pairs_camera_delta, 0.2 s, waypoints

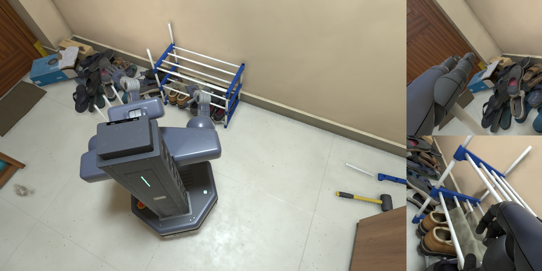R -87 -259 1548, -12 20 97, -45 -88 12, 20, tips 17 22 107, 17 71 108, 6 44 74, -10 41 66, -22 39 60. L -501 -338 1453, -28 12 95, 64 76 10, 29, tips 55 -104 74, 27 -143 97, 4 -153 102, -18 -145 97, -40 -123 85. Base. Camera 1586, -5 -48 -88

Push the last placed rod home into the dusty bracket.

R: position x=+0 y=+0 z=+1 rotation rx=-0.1 ry=+0.1 rz=+0.0 grip=+1 thumb thumb_x=+0 thumb_y=+0 thumb_z=+0 index index_x=+0 index_y=+0 index_z=+0 middle middle_x=+0 middle_y=+0 middle_z=+0 ring ring_x=+0 ring_y=+0 ring_z=+0 little little_x=+0 little_y=+0 little_z=+0 | L: position x=+0 y=+14 z=+28 rotation rx=-1.1 ry=-0.2 rz=-0.1 grip=-1 thumb thumb_x=+0 thumb_y=+0 thumb_z=+0 index index_x=+0 index_y=+0 index_z=+0 middle middle_x=+0 middle_y=+0 middle_z=+0 ring ring_x=+0 ring_y=+0 ring_z=+1 | base forward=+0 left=+0 turn_left=+0.0
